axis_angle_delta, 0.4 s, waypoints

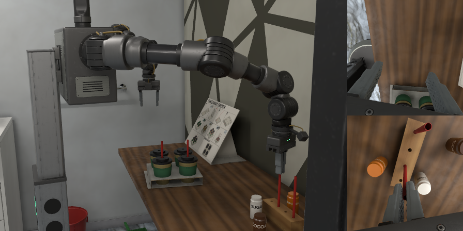R 587 -536 181, 0 0 -100, -91 -41 0, 6. L 415 330 284, 0 0 -100, 93 -36 0, 70. Base. Camera -184 -1546 614, 36 91 -20, 93 -37 -1

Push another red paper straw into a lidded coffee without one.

right position: -0.4 1.4 8.0; rotation: -0.16 -0.94 -0.29 0.1; gripper: 0.0
left position: 0.0 0.0 0.0; rotation: -0.42 -0.90 0.14 0.1
base: 0.0 0.0 0.0
